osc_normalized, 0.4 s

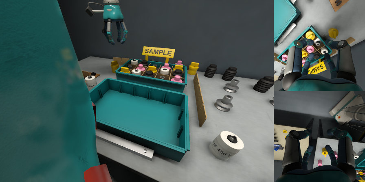R 383 -363 200, 0 0 -100, 0 100 0, 56, tips 0 -35 123, 35 0 123, 0 34 123, -34 0 123. L 318 557 191, 1 0 -100, -67 74 0, 45, tips 0 30 123, 29 0 123, 0 -29 123, -29 0 123. Base. Head 57 37. Camera 123 73 282, 43 67 -60, 84 -54 0

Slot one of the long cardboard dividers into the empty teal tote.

[0.000, 0.000, 0.000, 0.000, 0.000, 0.000, 0.11, 0.000, 0.000, 0.000, 0.000, 0.000, 0.000, 0.000, 0.000, 0.000, 0.000, 0.000, 0.000, 0.123, 0.143, -0.057, -0.034, -0.029, 0.172, 0.27, 0.000, 0.000, 0.000, 0.000, 0.000, 0.000, 0.000, 0.000, 0.000, 0.000, 0.000, 0.000, 0.000, 0.000, 0.000, 0.000, 0.000]
